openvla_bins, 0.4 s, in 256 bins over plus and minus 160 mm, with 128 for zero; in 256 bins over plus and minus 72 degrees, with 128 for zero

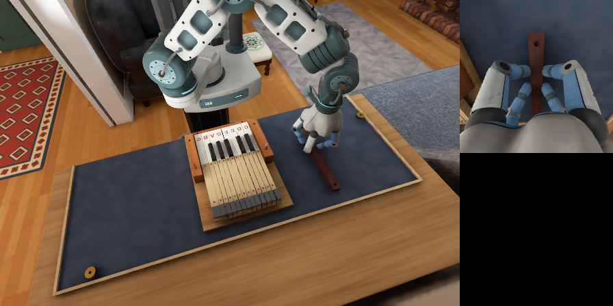R 263 -33 702, 6 55 83, 86 40 -33, 33, tips 0 -26 156, 26 0 157, 0 26 157, -26 0 157. Base. Camera 621, -6 -56 -83

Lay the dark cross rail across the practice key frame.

101 112 92 129 141 147 29 128 128 128 128 128 128 128 128 128 128 128 128 128 128 128
